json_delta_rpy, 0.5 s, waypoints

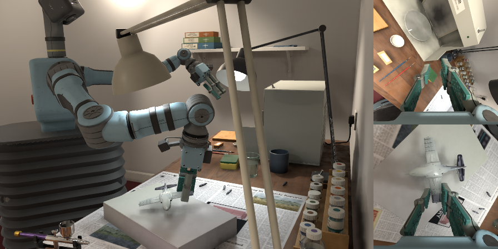R 299 -519 103, -8 27 -96, 37 90 22, 24. L 663 43 271, 47 -56 -69, 9 -75 66, 25. Camera 23 -1297 462, 34 92 -22, 94 -35 -3

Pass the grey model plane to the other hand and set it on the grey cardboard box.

{"right": {"position": {"x": 0.0, "y": 0.1, "z": -18.5}, "grip": 0.19}, "left": {"position": {"x": 0.2, "y": -0.2, "z": 0.0}}}
